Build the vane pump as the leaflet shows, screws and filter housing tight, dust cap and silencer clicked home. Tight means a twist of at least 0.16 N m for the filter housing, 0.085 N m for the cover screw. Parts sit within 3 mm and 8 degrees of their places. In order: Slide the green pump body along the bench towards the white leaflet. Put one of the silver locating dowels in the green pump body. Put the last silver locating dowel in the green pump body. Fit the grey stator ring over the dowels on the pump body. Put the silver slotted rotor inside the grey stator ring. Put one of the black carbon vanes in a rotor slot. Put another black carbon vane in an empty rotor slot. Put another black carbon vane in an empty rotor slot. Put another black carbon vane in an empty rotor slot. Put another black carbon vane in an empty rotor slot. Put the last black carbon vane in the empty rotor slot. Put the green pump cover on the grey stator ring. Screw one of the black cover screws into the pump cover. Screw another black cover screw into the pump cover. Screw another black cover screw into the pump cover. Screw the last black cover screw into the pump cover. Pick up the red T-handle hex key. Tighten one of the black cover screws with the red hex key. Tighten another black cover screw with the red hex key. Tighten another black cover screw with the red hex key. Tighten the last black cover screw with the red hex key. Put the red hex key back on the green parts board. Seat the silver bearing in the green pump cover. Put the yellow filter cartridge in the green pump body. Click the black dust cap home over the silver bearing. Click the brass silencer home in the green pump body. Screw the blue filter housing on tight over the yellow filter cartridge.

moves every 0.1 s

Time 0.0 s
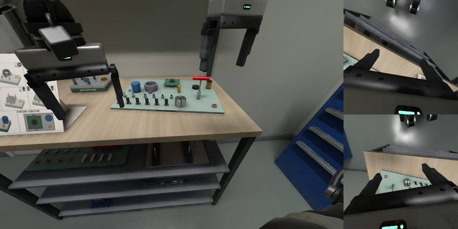C537 R533524330500600500408500461110e590485289 L455541307500600500408500461110e403511263 E477537

hold
R500498500 L500498500
R500491500e500491500 L500491500e500491500
R500483500e500482500 L500483500e500482500
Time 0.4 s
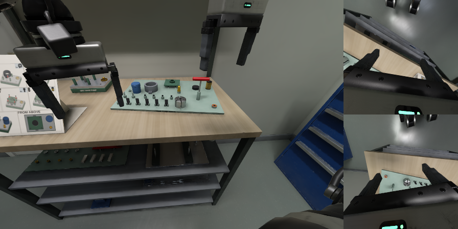C537 R533523330500600500408500461110e590486289 L455541307500600500408500461110e403512263 E477537

R500476500e500477500 L500476500e500477500
R500473500e499476499 L500473500e501476500
R500474500e499477499 L500474500e501476500
R500478500e500479500 L500478500e500478500
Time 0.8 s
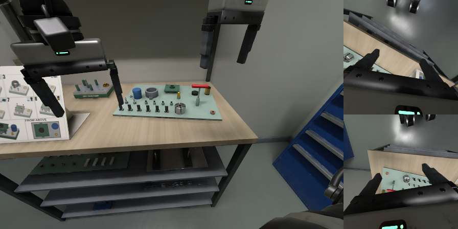C537 R533522330500600500408500461110e589485289 L455539307500600500408500461110e404511263 E477537

R500480500e500479500 L500480500e500479500
R500480500e500479500 L500480500e500479500
R500483500e501480500 L500483500e499481500
R500490500e502486501 L500490500e498487500
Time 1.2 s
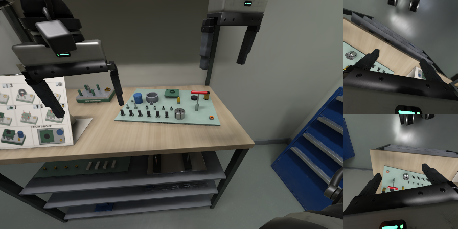C537 R533523330500600500408500461110e589485289 L455540307500600500408500461110e403512263 E477537

hold
hold
hold
hold
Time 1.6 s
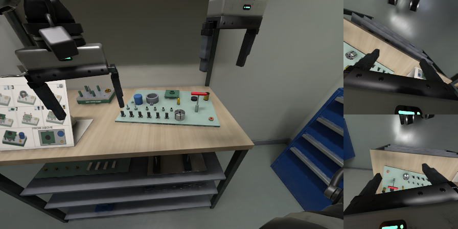C537 R533524330500600500408500461110e590485289 L455541307500600500408500461110e403511263 E477537

hold
E510499
E535497
E568495
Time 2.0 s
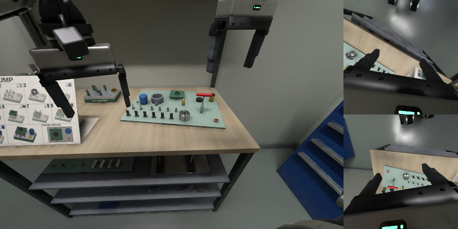C537 R540524328500600500405500468110e594485282 L461541310500600500405500468110e406511270 E481536

E595493
E606492
E596492
E568495
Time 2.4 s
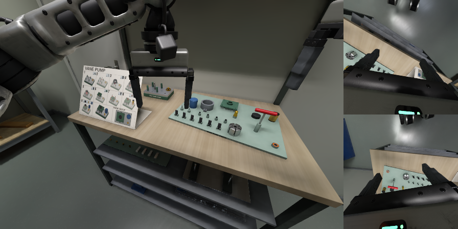C535 R578525302500600500400500509110e608485239 L498542318500600500400500509110e432512304 E505534

hold
hold
hold
hold
hold
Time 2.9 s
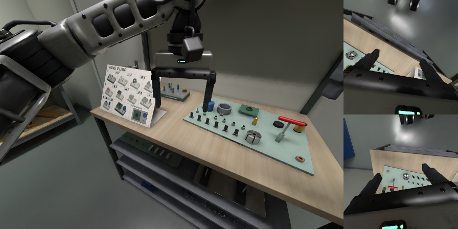C534 R584525295500600500402500518110e609486229 L506542317500600500402500518110e439512310 E510534

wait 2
B500500504
B500500512
B500500523
L499500500 B500500534
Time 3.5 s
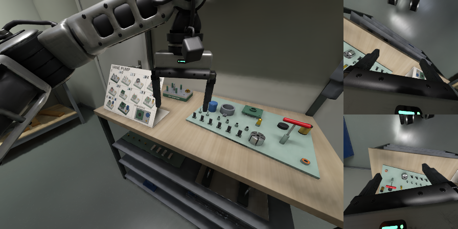C534 R584525295500600500402500518110e609486229 L506542317500600500402500518110e438512310 E510534

B500500544
R499500501 L499500500 B500500554
B500500562
L499500500 B500500569
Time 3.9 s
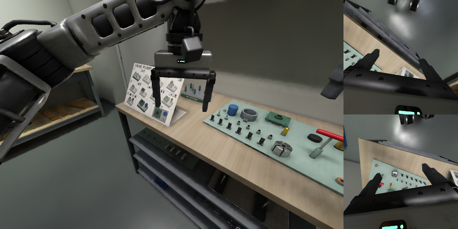C534 R584525295500600500402500518110e609485229 L506542317500600500402500518110e438512310 E510534

B500500574
B500500577
B500500580
R499500500 B500500581
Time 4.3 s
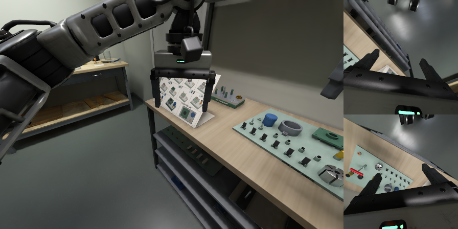C534 R584525295500600500402500518110e609485229 L505542317500600500402500518110e438512310 E510534

B500500580
B500500577
B500500573
B500500567
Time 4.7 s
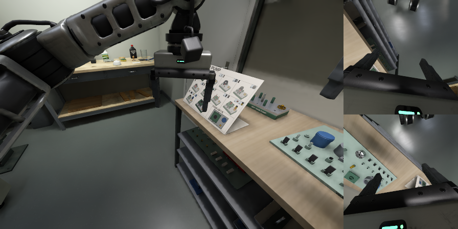C534 R584525295500600500402500518110e609485229 L505542317500600500402500518110e438512310 E510534

B500500560
B500500552
R501500499 B500500543
B500500533
